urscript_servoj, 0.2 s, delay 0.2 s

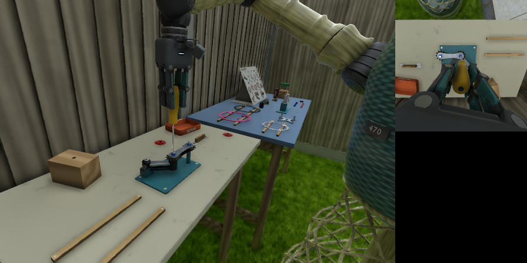R joints 129 37 57 112 -64 -73 -69, 665 -115 242, 0 0 -100, 75 66 0, 24. Torso joints 594. Camera 609 415 369, -2 -93 -38, -100 0 6
servoj([2.2451, 0.6465, 0.9909, 1.9626, -1.1196, -1.2682, -1.2066])
rq_move(200)
set_torso([0.594])

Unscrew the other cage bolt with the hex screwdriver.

servoj([2.3444, 0.5866, 0.8602, 1.9626, -1.0360, -1.1754, -0.3893])
rq_move(220)
